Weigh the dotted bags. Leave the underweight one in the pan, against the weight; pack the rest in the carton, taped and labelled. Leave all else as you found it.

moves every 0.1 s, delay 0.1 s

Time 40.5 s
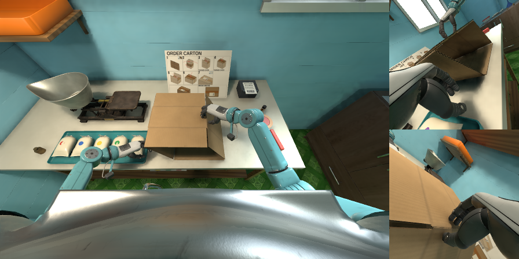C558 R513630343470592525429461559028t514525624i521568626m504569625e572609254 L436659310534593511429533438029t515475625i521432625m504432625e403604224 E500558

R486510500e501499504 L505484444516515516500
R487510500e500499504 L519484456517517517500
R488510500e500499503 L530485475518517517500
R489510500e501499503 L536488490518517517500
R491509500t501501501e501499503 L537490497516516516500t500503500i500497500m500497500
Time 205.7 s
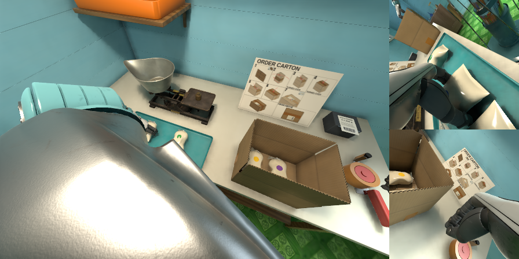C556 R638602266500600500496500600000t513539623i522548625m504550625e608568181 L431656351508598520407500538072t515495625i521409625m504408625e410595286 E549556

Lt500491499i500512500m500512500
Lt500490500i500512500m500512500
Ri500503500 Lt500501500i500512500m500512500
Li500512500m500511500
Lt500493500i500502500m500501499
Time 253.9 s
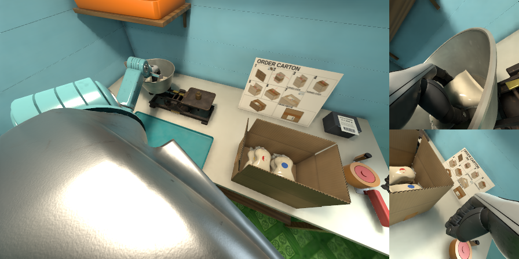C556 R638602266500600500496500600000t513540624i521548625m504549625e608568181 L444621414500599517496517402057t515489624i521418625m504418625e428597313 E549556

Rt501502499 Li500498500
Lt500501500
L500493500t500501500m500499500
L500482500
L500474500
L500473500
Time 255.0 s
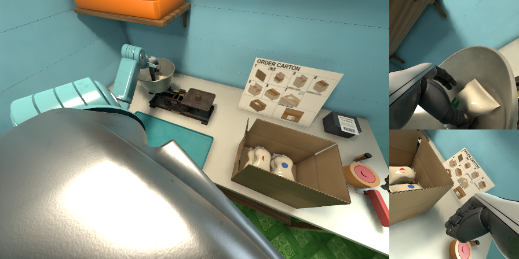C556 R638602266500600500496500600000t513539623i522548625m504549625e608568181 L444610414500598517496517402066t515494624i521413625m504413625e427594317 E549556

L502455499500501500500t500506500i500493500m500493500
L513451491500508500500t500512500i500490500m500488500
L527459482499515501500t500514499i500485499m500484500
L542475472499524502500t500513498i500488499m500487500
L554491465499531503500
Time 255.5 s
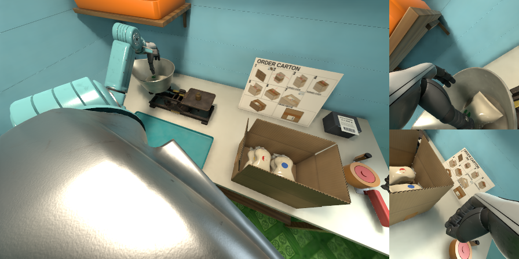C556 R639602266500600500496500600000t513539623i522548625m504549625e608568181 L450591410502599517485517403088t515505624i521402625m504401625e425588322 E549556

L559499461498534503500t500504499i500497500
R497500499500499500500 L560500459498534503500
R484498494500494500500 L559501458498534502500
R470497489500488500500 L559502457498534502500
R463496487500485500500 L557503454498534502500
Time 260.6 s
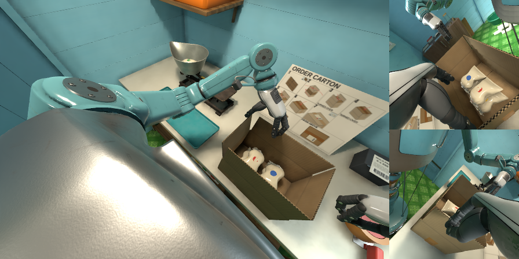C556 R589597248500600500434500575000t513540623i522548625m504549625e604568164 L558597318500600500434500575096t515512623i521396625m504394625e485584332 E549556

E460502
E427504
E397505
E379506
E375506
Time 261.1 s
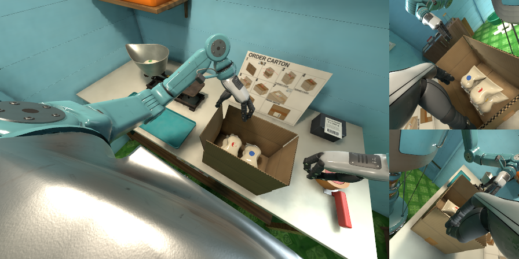C557 R582597272500600500417500555000t513540623i522548625m504549625e618568195 L534597331500600500417500556096t515512623i521396625m504394625e459584325 E533557

E388505
E415504
Rt501502499 E450502
hold
hold
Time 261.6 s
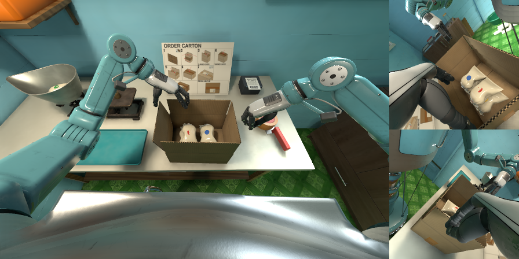C558 R547596311500600500400500502000t513539623i522548625m504549625e619567265 L474596335500600500400500502096t515512623i521396625m504394625e414583289 E501558

hold
hold
hold
hold
Ri501503500
hold
hold
Ri500503500
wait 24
R498499501 L493499500500499500500
R497500502500499500500 L486500499
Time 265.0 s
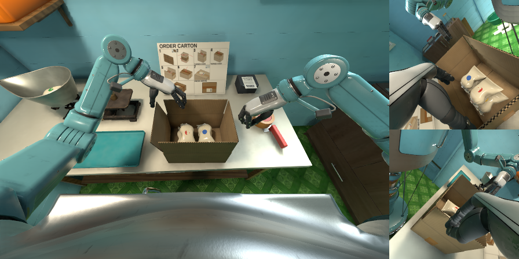C558 R545596312500600500400500500000t513539623i521548625m504549625e618567267 L472596335500600500400500500096t515512623i521396625m504394625e414583288 E500558

R498509502 L489509499
R500519501 L496520500
R501524500 L501524500
R500524500 L501525500
R499524500 L499525500
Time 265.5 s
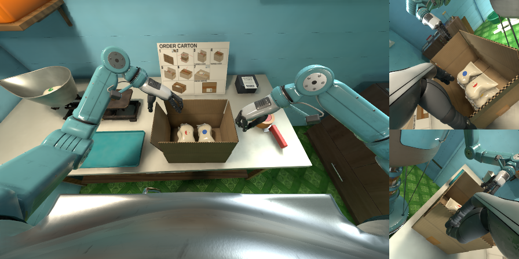C558 R545603312500600500400500499000t513539623i521548625m504549625e617570267 L469603334500600500400500500096t515512623i521396625m504394625e411586284 E500558

R497523500 L501523500
R485516500 L512512500
R471510500 L523500500
R463506500 L527494500
R462507500 L528495501
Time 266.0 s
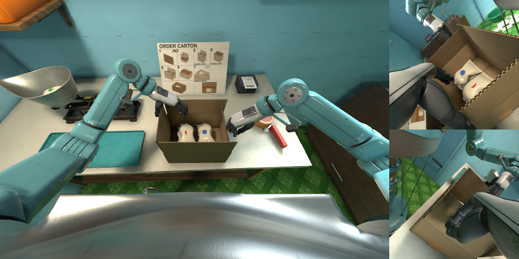C558 R536613313500600500400500499000t513539623i521548625m504548624e613576268 L475611334500600500400500500096t515513622i521396625m504394625e413589283 E500558

R467515499 L534502501
R474524499m500502501 L540510501t500498501
R483526499 L540519500e523503504
R491524500 L536526500t500493502e516502502
R496518500i501505501 L526527500t501489504
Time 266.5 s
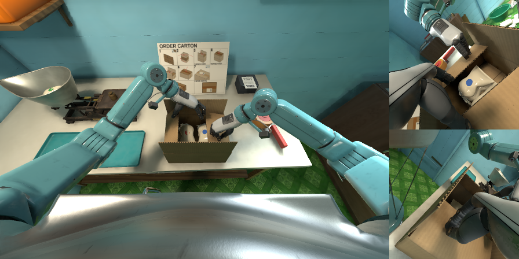C558 R523622313500600500400500499000t513538623i521545624m504548624e603583272 L492614335499600500400499500096t515520620i521396625m504394625e425589287 E500558

R498512500i501505501 L517524500t501487504
R499508500t502513496i500497498m500497499 L509520500t501487504
Rt504522491i499490494m500494496 L504515500t501487504
Rt504526489i498487493m501492496 L502509500t500490503
Ri497489493m501493496
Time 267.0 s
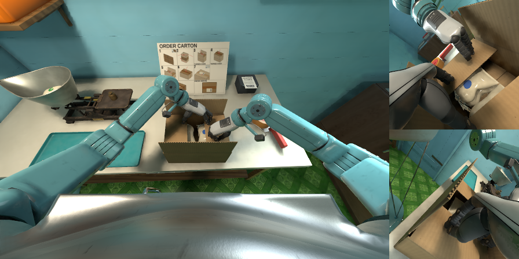C558 R522627313500600500400500499000t513542622i523546624m504548624e601585272 L500625335499600500400499500096t515512623i521396625m504394625e430590286 E500558

R501501499i496491495
Rt505520491i499488494 Lt500495501
hold
Lt500496500
Rt506520491i499488494
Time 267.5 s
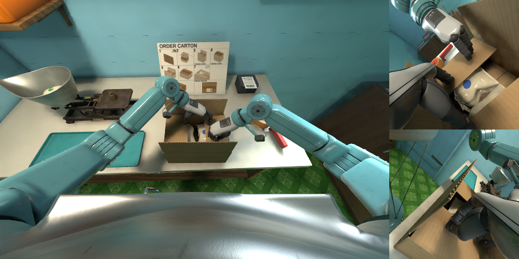C558 R522627313500600500400500499000t512547621i520545623m505551625e602585271 L501626335499600500400499500096t515508624i521396625m504394625e430591286 E500558

Lt500498500
R501488500t505512495i500492497m500493497 Lt500499499
R502465499t503504498i500498499m499496498
R502448499t501496501i500503501m499499500 Lt501499500
R502442499t500495501i499504501
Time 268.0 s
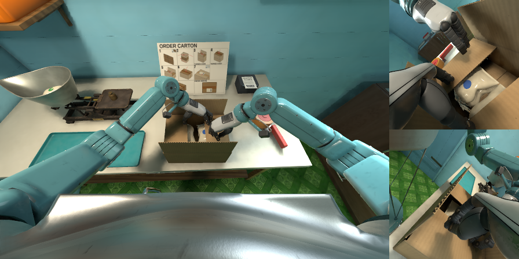C558 R522617312500600500400500499000t513547622i523546624m504551626e603583273 L501626335500600500400500500096t515508623i521396625m504394625e430591286 E500558

R502448491
R500460477
R498475462
R498491451i501502501
R498510456t501497500m500500499
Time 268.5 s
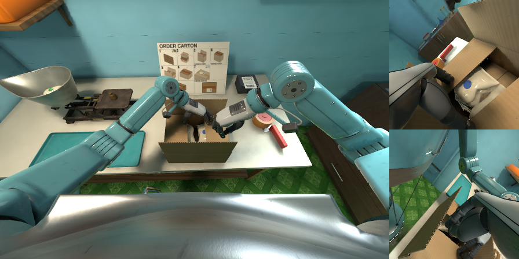C558 R522596300500600501400500499000t512545622i522548625m503551626e606575277 L501626335500600500400500500096t516508623i521396625m504394625e430591286 E500558

R498528473 Lt501499500
R499533497
R500524520 Lm501500500
R500517535
R499515542t500500501i499499500
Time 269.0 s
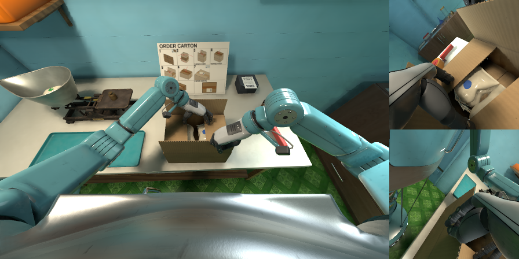C558 R522608296500600500400500499000t513542622i523550626m503551625e608580270 L501626335500600500400500500096t515508623i521396625m504394625e430591286 E500558

R500520541t499500501m500500501
R501527536 Lm500500501
R500531528 L499489500
R500531520i500499499 L499466500
R501524511i500498499 L499448501t500501501
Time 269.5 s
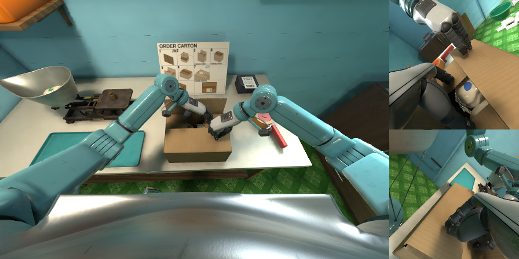C558 R521620313500600499400500499000t513541623i523550626m504549624e602583274 L500622335500600500400500500096t516508623i521396625m504393626e430590286 E500558

R501513504 L499442501t499504500e493474520
R500505501 L499449509t499504500m500500499e496469523
L499463526
Ri499499500 L500479541
Ri499499500 L500495551
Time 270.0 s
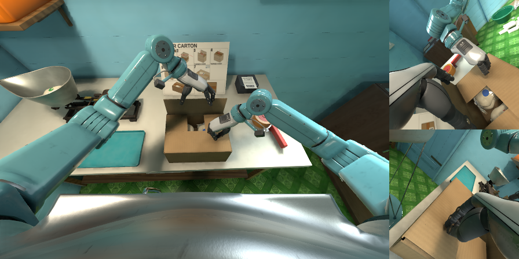C558 R522624315500600500400500499000t513541623i523549625m504549625e601584274 L500598340500600500400500499096t515512623i521396625m504394625e430577297 E500558

L500513542
L500531522
L500534497
L500523474
Ri499498499 L500515461
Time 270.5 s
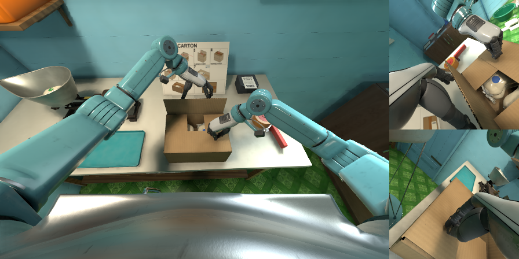C558 R521624315500600500400500499000t513541623i522549625m504549625e600584274 L500607353500600499400500500096t515512623i521396625m504394625e438571300 E500558

L500518458
L500526461
R501502500 L501532467
L501534476499501501500i504499500
L500533486
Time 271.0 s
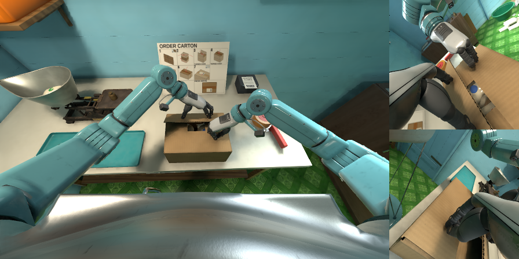C558 R521624315499600500400499499000t513541623i522549625m504549625e601584274 L500618335501600501400501498096t514512623i518395624m504393625e428587289 E500558

L500525492i505499500
Rt500502499 L500514496t502500500i504500500
L500507498i501500500m502501501
Li499500500
Li498500500
hold
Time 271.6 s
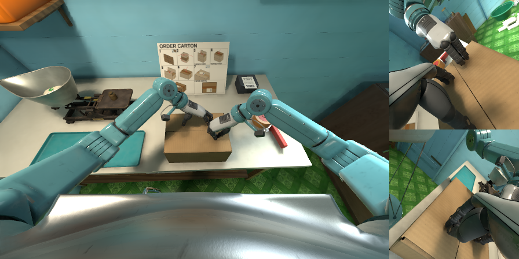C558 R522624315500600500400500499000t513541622i522549625m504549625e601584274 L500625332502600501400502499096t515513623i522393624m503393625e427591285 E500558

hold
R501490495 L500494504m503502502
R501472487 L500476512
R509461484 L500460516
R521459486 L500452513t500497501i500501500
R533463496499503501500t500498500i500501500m500502500 L500455505498495498500t499493501i500505501m499504499
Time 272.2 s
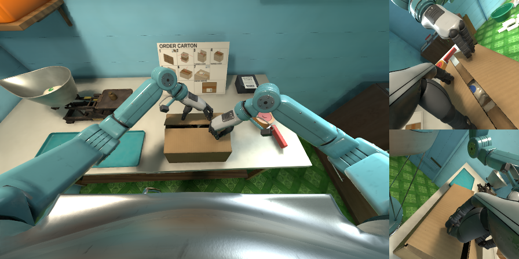C558 R523614311500600501400500499000t513542622i522549625m504550626e604581274 L500615336501600500400501499096t516512623i521394624m506395626e428586290 E500558

R541469507499509504500t500487502i502513502m500511501 L500465497495487494500t499494501i500505501m498504499
R533475519498516508500t500477502i501523502m500519501 L499477493493481491500i500505501
R515482527498522511500t500477501i500524500m501520500 L499488493492477489500t500498501m499499500
R503486533498526513500t501485500 L499495495491476488500t500500501m500502499
R500488536497529515500i499508499m500510499 L499499495491476488500m500502500
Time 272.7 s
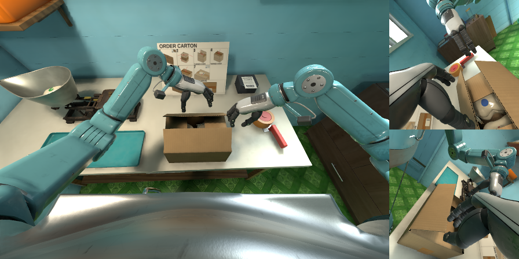C558 R538599315491600500402491517024t512526624i523565627m503564627e616572266 L500599335511599494403509478092t515506624i521400625m504399626e425586290 E500558

R501489537497530516500 L499500495491476488500
R504490536497530517500t501499500 L500500494491476488500
R508491534496530519500t501500500m500501500 L499501494492476488500
R512494532496529520500 L499501495492476488500
R517497530497529520500t501501501 L500502495491476488500
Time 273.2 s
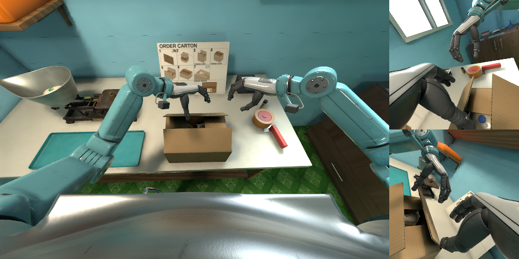C558 R539592336460591507436467570046t514516624i522577626m504577625e616575262 L501598332540591489431522431091t515506625i521401626m504400626e422597276 E500558

R521499529497529520500 L500502494491476488500
R526502525496528520500t501500500 L500502493491476489500e506516471
R530506522497528521500 L500502493492476489500e503512474
R534510518497528521500 L501502494492476488500e502510476
R538515514498528521500 L501502494491476488500e504509478
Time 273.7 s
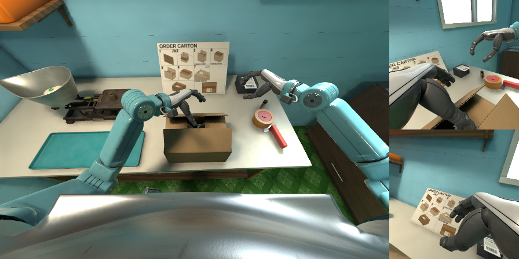C558 R551591352437572529496459591046t515516624i522577626m504577625e614583253 L502598329562578499474519405090t515506625i521401626m504400626e425606261 E500558

R543520508499528521500 L501501495493482491500e503506485
R548525501499528521500
R550530493499528520500 L500500499
R551535486500528519500 L499501500500500500500
R549538478501526517500
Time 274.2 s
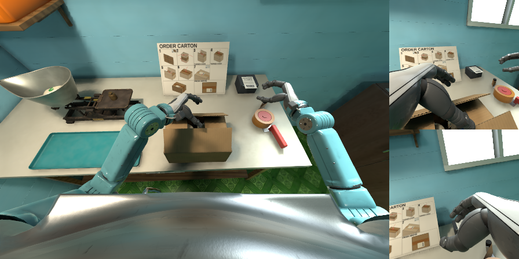C558 R575601356436547561555472579046t515516624i522577626m504577625e599601237 L502598327571570509501512401090t515506625i521401626m504400626e426609255 E500558

R546538471501524515500 L500500500
R542539466501522513500
R537539462501520511500
R533538459502518509500
R529537458502516508500
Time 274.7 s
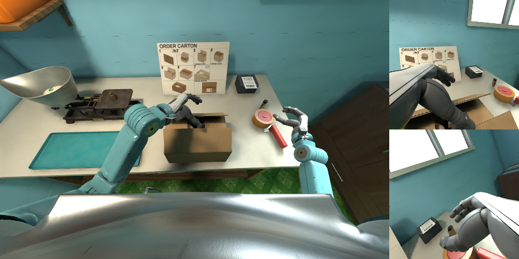C558 R600621341457530585588491547046t515516624i522577626m504577625e579609219 L502598327571570509501512401090t515506625i521401626m504400626e426609255 E500558

R524537464501513506500
R518536474501510505500
R511535487501507503500
R504533498
R500523503
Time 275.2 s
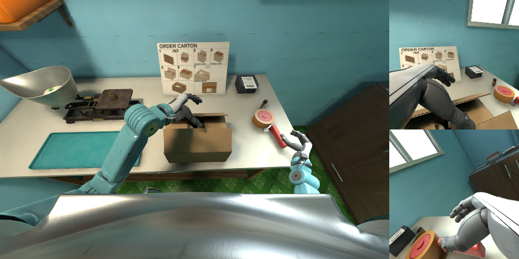C558 R612638325473524593596499528046t515516624i522577626m504577625e574608211 L502598327571570509501512401090t515506625i521401626m504400626e426609255 E500558

R499511502
hold
hold
hold
hold
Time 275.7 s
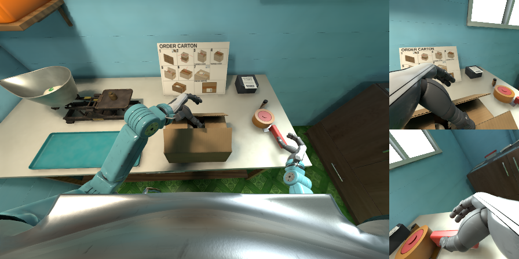C558 R612646326475524594597500526046t515516624i522577626m504577625e576609213 L502598327571570509501512401090t515506625i521401626m504400626e426609255 E500558

hold
R499500500 L500500499
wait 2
R499501501
R496506506500501500500
R494513512500502500500t500503500i499497500m500497500
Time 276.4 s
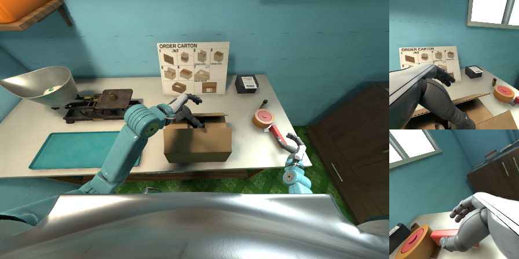C558 R611647326475524594597500526046t515516624i522577626m504577625e576609214 L502598327571570509501512401090t515506625i521401626m504400626e426609255 E500558

R494516514m500499500
R496516514t501510499i499493499m500497499
R498510514t500501500i500498500m500499500
R497504514t500506499i500495499m500497499
R498501509t499498500i500502500m500499500
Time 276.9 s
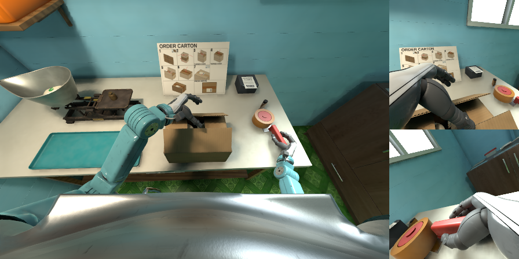C558 R609653334476524594597500525036t516522624i521572625m504574625e574611223 L502598327571570509501512401090t515506625i521401626m504400626e426609255 E500558

hold
Rt500497501
R500500500t500501500i500497500m500498500
Rt500504500i500495500m500496500
Rt500505500m500496500
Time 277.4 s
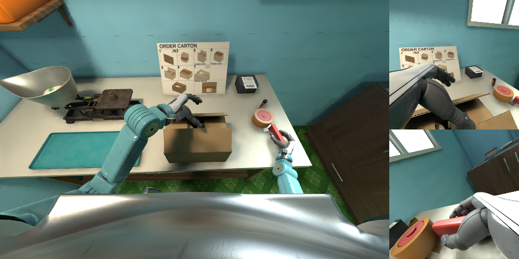C558 R609654335476524594597500524036t515521624i521571625m504573625e574611225 L502598327571570509501512401090t515506625i521401626m504400626e426609255 E500558

Ri500495500m500496500
Rt500503500i500495500m500496500
Rt500503500i500495500m500496500
Rt500504500i500495500m500496500
Rt500504500i500501500m500496500
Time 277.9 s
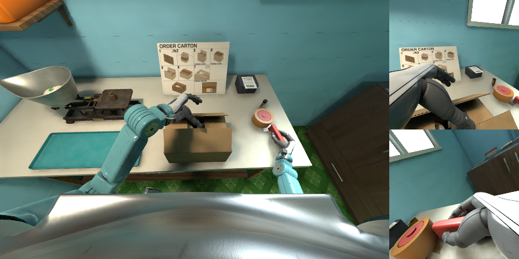C558 R609654335476524594597500524024t515526624i521565625m504567625e574611225 L502598327571570509501512401090t515506625i521401626m504400626e426609255 E500558

Rt500504500m500496500
Rt500499500m500496500
Rt500504499i500496499m500499500
Rt501514496i500489497m500496498
Rt502524492i500484495m500493497
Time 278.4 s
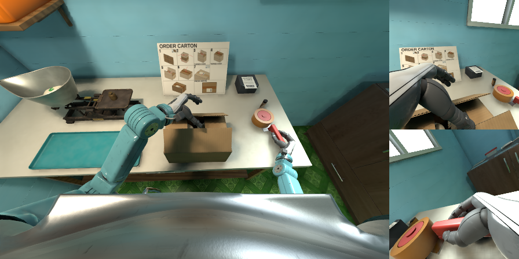C558 R609654335476524594597500524020t515529624i521563625m504563625e574611225 L502598327571570509501512401090t515506625i521401626m504400626e426609255 E500558

Rt503527490i499484494m501492496
Ri499484494m501492496
hold
Ri500483494
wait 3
Re492502502
hold
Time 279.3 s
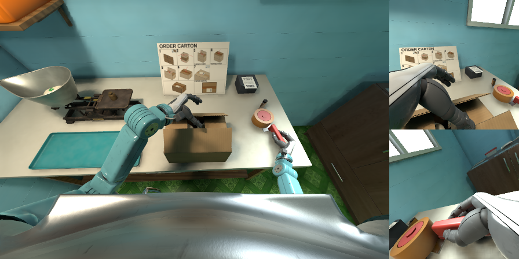C558 R609654335476524594597500524016t516531624i522562625m505562625e574611225 L502598327571570509501512401090t515506625i521401626m504400626e426609254 E500558

Re491502502
hold
Re491502503
R500496501498500500500
R498480506490500498500
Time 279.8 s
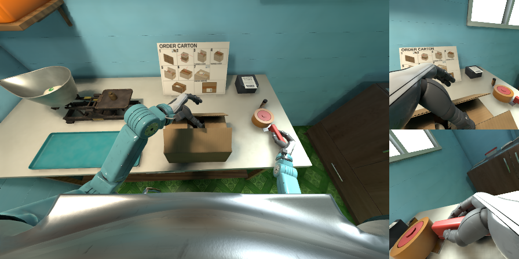C558 R609653335476524594597500524016t516531624i522562625m505562625e569612226 L502598327571570509501512401090t515506625i521401626m504400626e426609255 E500558

R497461512481500496500e493500494
R497452516477500495500e501500503
R497452519476500495500t507526490i498485494m500489496e519498514
R496454523476500496500e531496529
R495456526476500496500t510526490e528493545
